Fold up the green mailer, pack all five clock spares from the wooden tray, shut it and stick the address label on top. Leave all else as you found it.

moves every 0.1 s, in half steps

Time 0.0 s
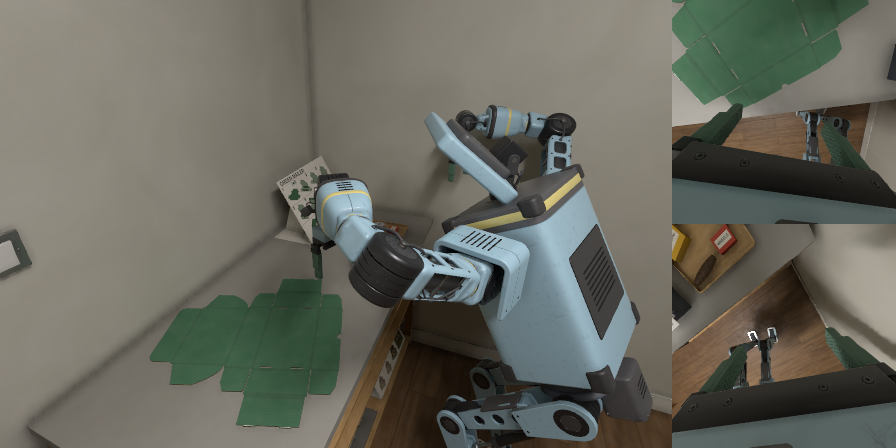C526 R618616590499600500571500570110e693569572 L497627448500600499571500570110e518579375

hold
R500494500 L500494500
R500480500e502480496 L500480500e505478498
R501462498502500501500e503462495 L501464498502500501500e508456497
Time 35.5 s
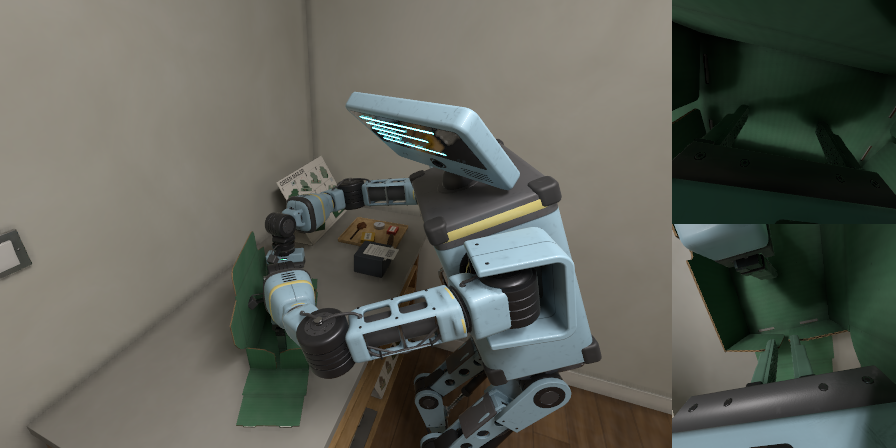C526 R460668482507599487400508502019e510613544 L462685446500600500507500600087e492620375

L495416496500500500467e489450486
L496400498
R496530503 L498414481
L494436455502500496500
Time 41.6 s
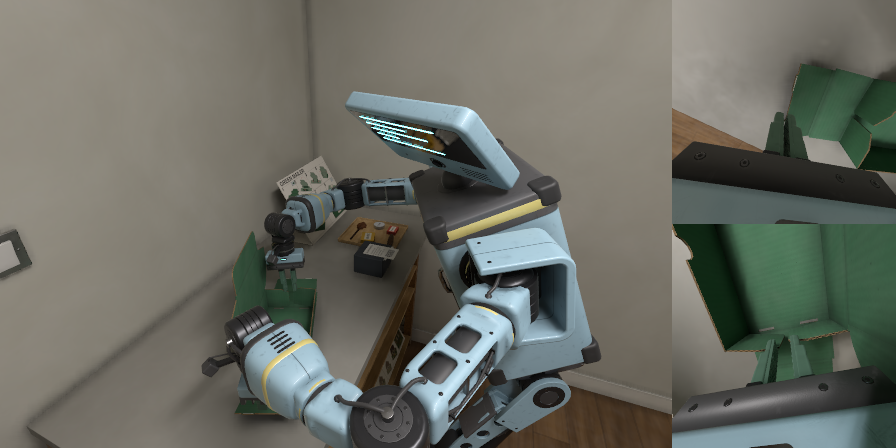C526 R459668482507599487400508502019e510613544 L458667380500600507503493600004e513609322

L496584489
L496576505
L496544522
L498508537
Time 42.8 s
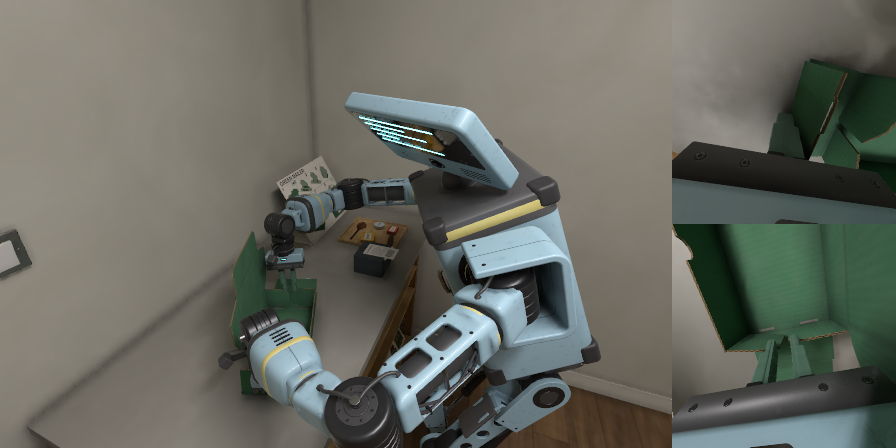C526 R459668482507599487400508502019e510613544 L459680398500600508503492600000e506616333

L498448541
L499454550503500499500
L500462557e477482531
L499470559502500501524
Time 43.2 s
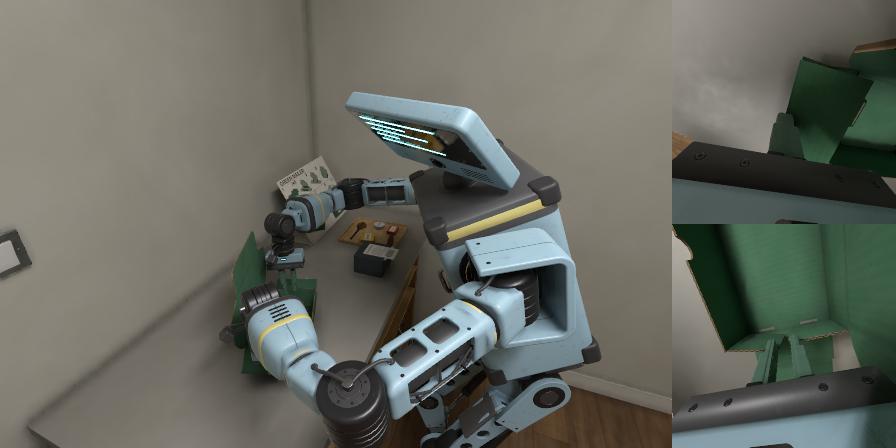C526 R459668482507599487400507502019e510613544 L459669406500600508503492600000e502612338

L497480554501500507500
L495492544501500516540
L490504535502498525540
L488512530501496531540
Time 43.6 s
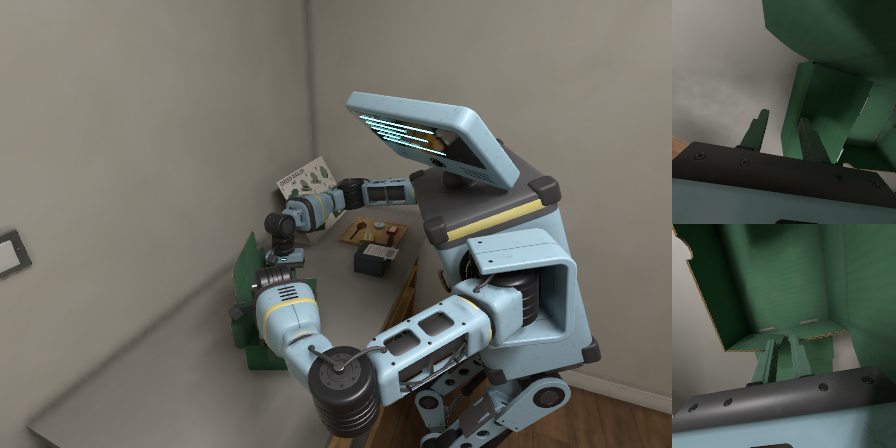C526 R459668482507599487400507502019e510613543 L459665416488599509503491600049e499611342

L487522532501496536535
L489530533500498538517
L488534521500498538500
L487536509501496536490e506520496
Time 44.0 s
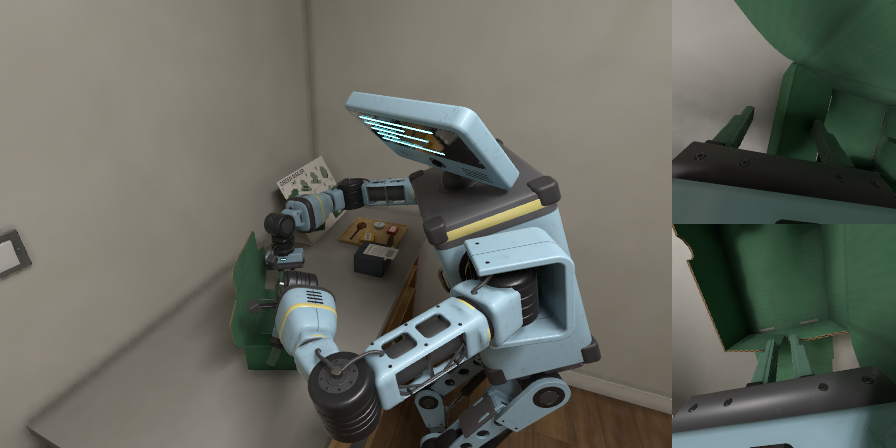C526 R459668482507599487400507502019e510613543 L457670422461592510503491600081e500615343

L488534497498496532500e508522497
L490528489494498528478e508520497
L492524488486498516500
L493518490480498504472
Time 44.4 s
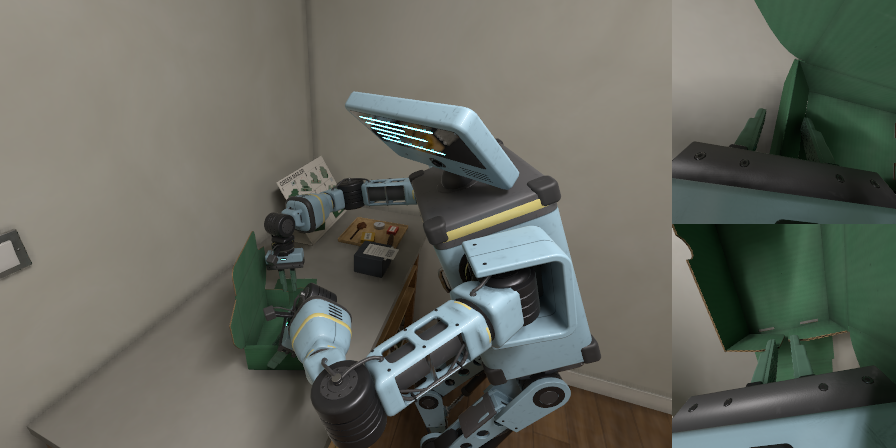C526 R459668482507599487400507502019e510613543 L456676421444583505503496600049e500619343

L495510496475500502500
L496510489471498500482
L497514488472498498500
L496514494474500499500
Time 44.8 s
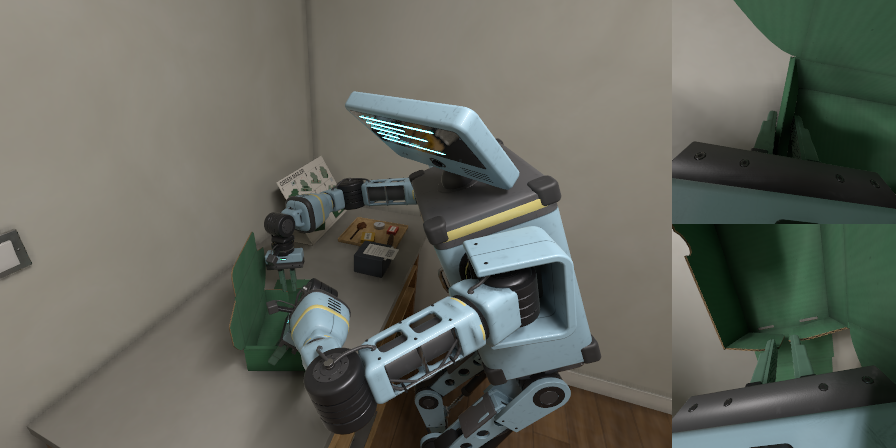C526 R459668483507599487400507502020e510613543 L456676421443582493503511599021e497619350

L497514496481498498500
L496514498
hold
hold
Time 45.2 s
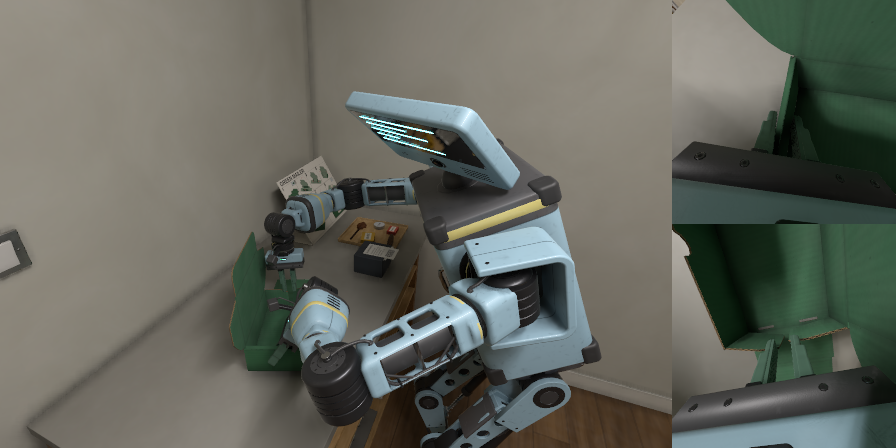C526 R459668482507599487400507502020e510613543 L456677420443581486503519598021e496618352

hold
hold
hold
L496520498
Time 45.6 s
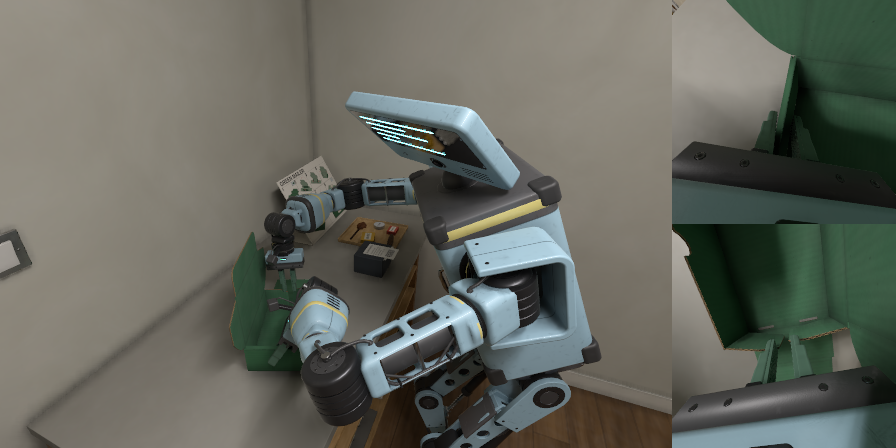C526 R459668482507599487400507502020e510613544 L456677420443581486503520598020e496618352

L496528494
L497536492
L497542492
L497544492e501512507
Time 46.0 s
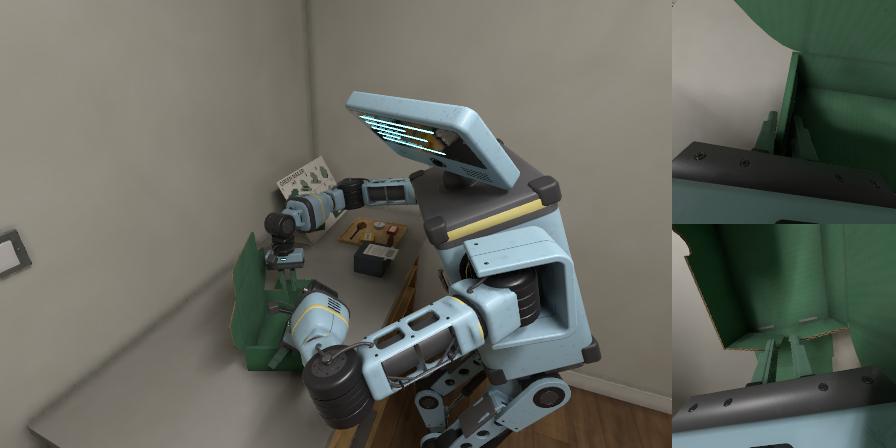C526 R459668482506599487400507502019e510613543 L456679419443581486504519598020e497620352

L498544495
L498544495
L498546495495498497492
L496546494
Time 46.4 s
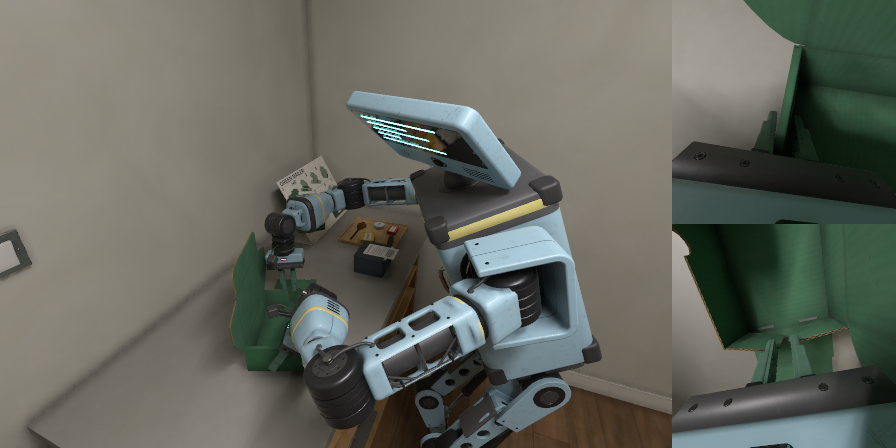C526 R459668482506599487400506502019e510613543 L456681419444582487503518598020e497620352

L496546494493500501504
hold
L496546494492500503510
hold
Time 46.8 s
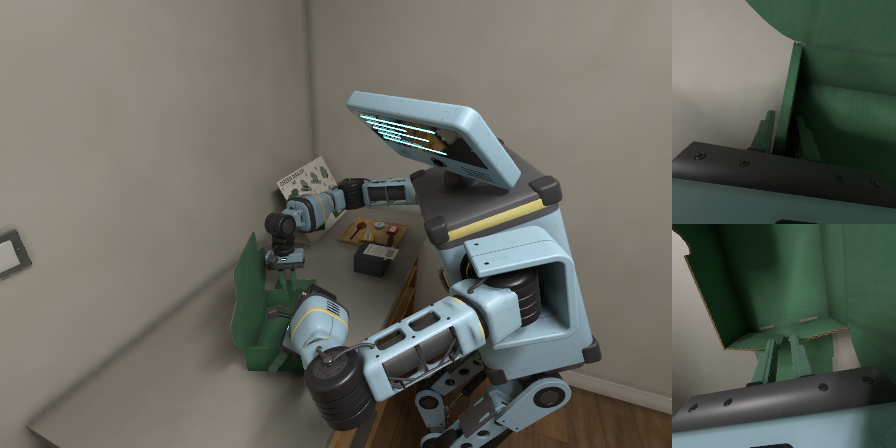C526 R459668483506599487400507502019e510613543 L456682419445582487504518598029e497620352

L495538496494498504500
hold
L494536495
L494536495497498507491
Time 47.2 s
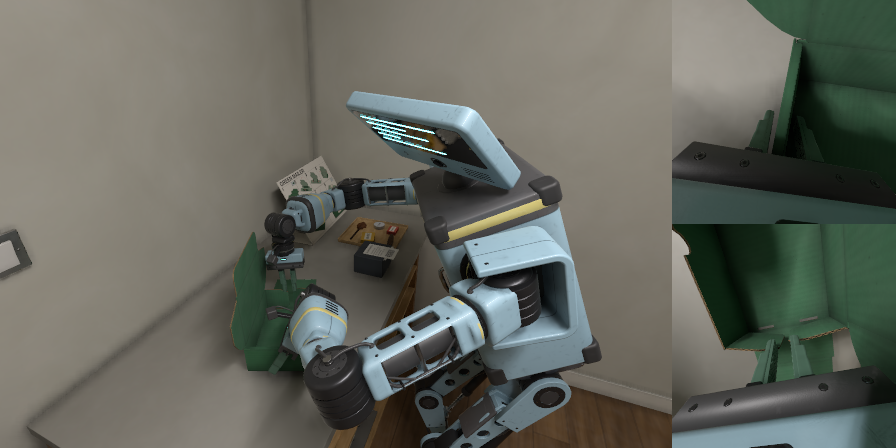C526 R459668483506599487400507502019e510613543 L456682419446583486504519598029e497620352

hold
hold
L493536497497500507503
hold
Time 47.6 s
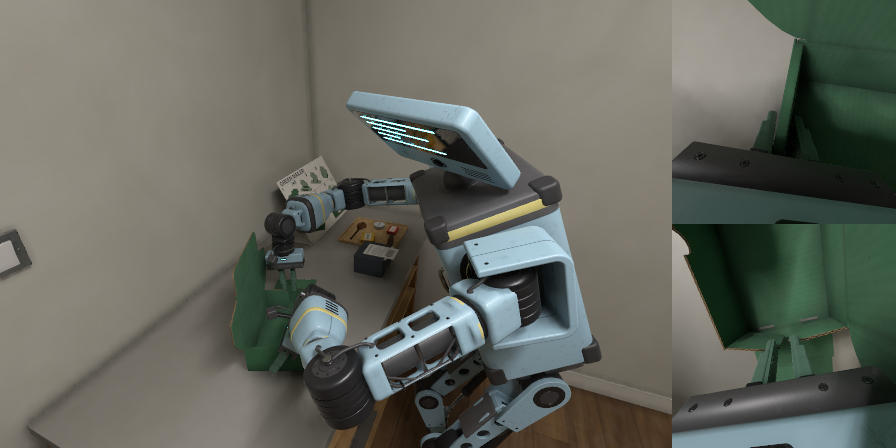C526 R459668483506599487400507502019e510613543 L456682419446583486504519598025e497620352

hold
hold
R498490504502508496535e498486504 L493528501507498508500
R498456508502516496500 L493520506519498507475
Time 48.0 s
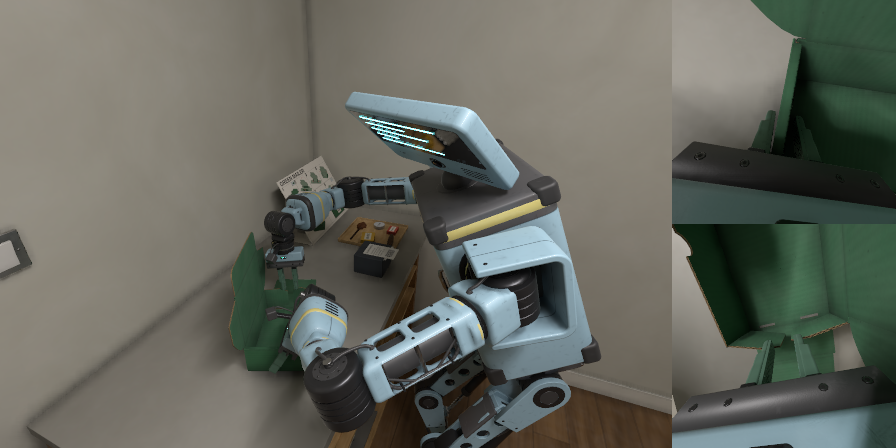C526 R459665483507599488400508506035e510611544 L456682420447584491504514599025e497621351

R496454514503532499500 L493518506525498507500
R497476521504548497500 L494520504523498506500
R497494525504554495500 L496522500512498508500
R497498530504554495500
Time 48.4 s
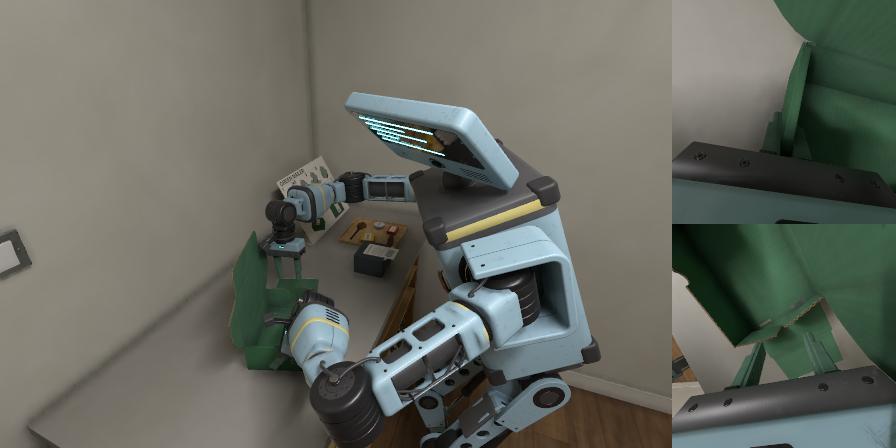C526 R459659488505599488409509540054e512608547 L456682421447585503504499600009e500622345

R497498530502554496500
R498498528502554496500e510492520
R498498528504554495500
R496498527504554495500
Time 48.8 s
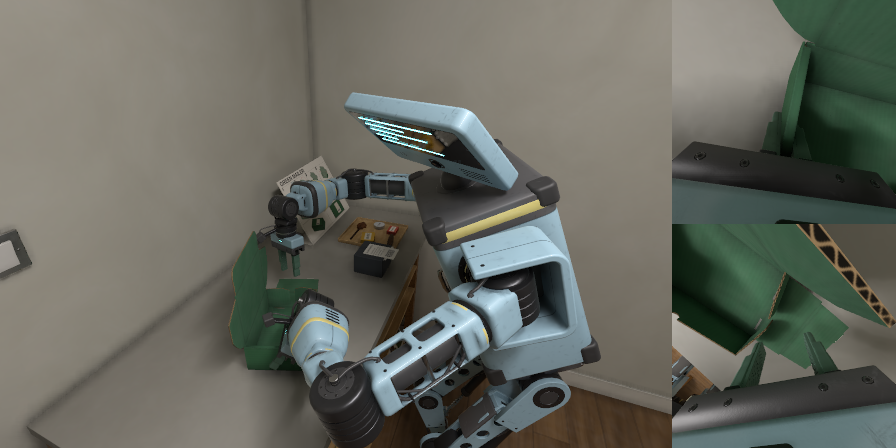C526 R459658494502599489434510574054e514607552 L456682421447585503504499600009e500622345

R497500530504554497500
R499502530504554497500
R498504532504554495500
R497508534504554495500
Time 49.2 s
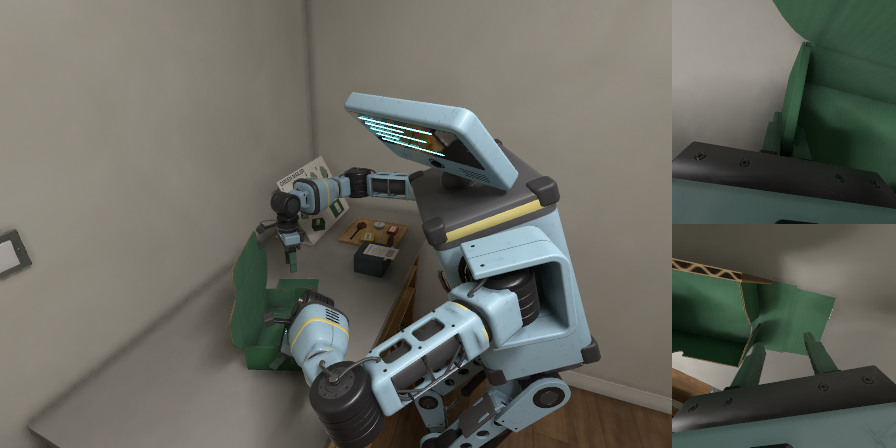C526 R459658501501600491470509595054e517607556 L456682421447585503504499600009e500622345

R498518543504554497500e517500521
R501530551502550496500e521502525
R501550560502534496500
R500564562501518498500
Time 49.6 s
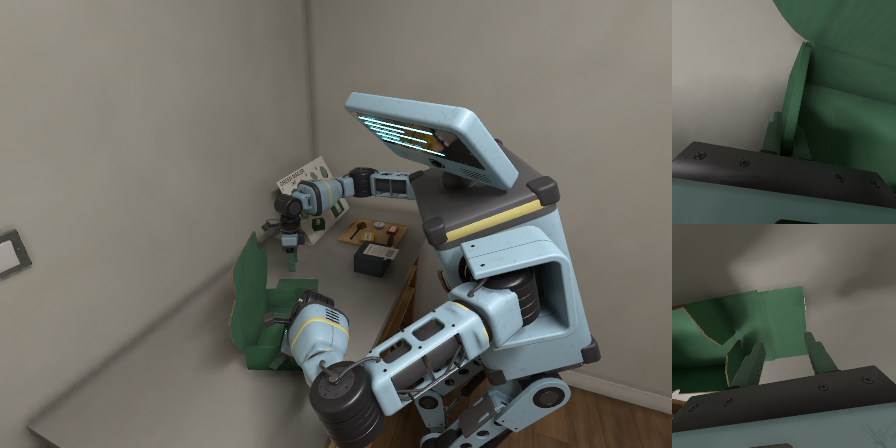C526 R459666513500600493501507600054e521608561 L456682421447585503504499600009e500621345

R499546539
hold
hold
hold
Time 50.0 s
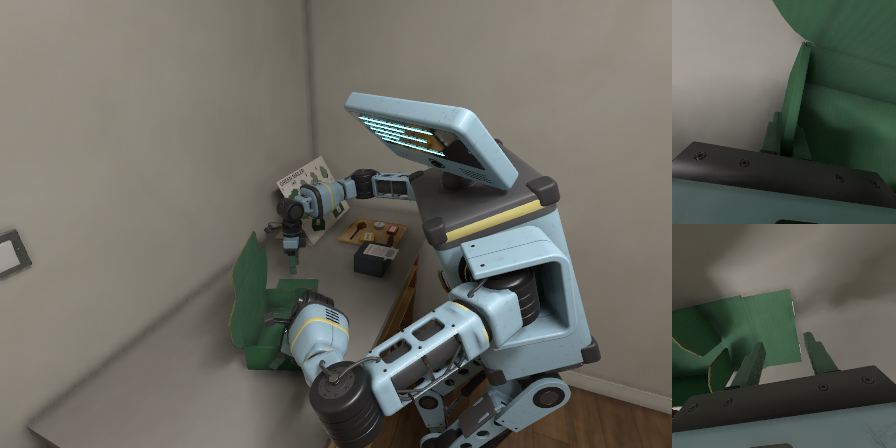C526 R459670516500600492502508600054e524611563 L456682421447585503505499600009e500621345

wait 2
R496504500
hold
R496504500
hold
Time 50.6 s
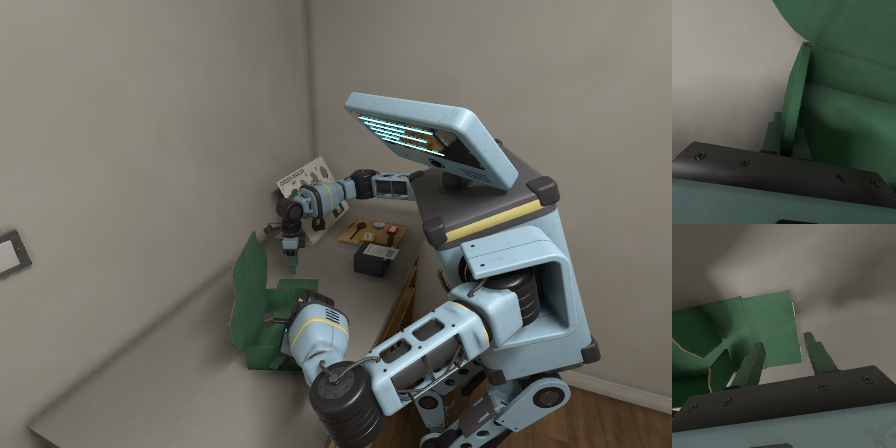C526 R459670516500600492502508600054e523611562 L456682421447585503505499600009e500622345

hold
hold
R504534500500502500500
R510562498500504500500
R510562498
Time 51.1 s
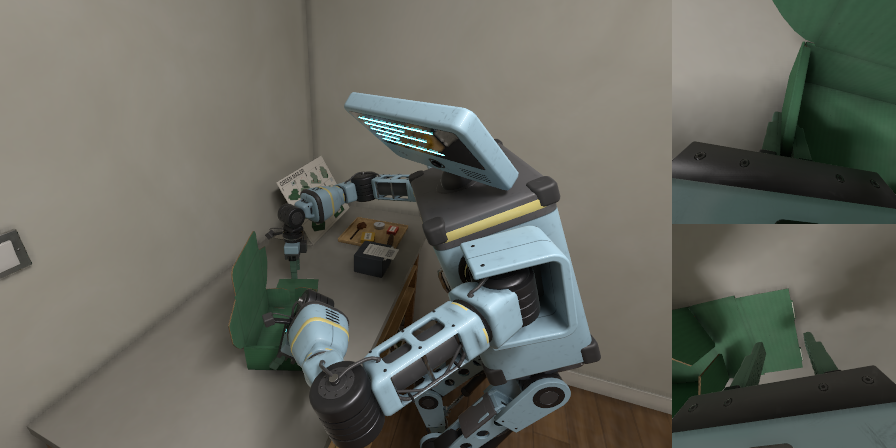C526 R460675516500600493503507600054e524614562 L456682421447585503505499600009e500622345

R505544498500502500500
R504532497
R503524499501502498500
R500514500
